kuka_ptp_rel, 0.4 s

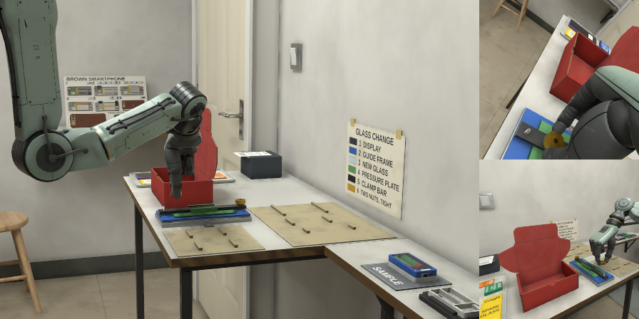R joints -18 -4 116 33 -93 -58, 399 227 927, 0 -1 -100, 12 99 -1, 10, tips 20 36 149, 21 75 150, 8 54 76, -13 51 68. Torso joints 761. Camera 92 -1307 1288, 29 94 -18, 96 -29 1

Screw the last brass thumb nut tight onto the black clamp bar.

PTP_REL {A1 -3.21, A2 -1.53, A3 -1.75, A4 0.69, A5 1.56, A6 -4.08}
GRIP(0.0)
SET_ring({ring_x 0.0, ring_y 0.9, ring_z -0.9})
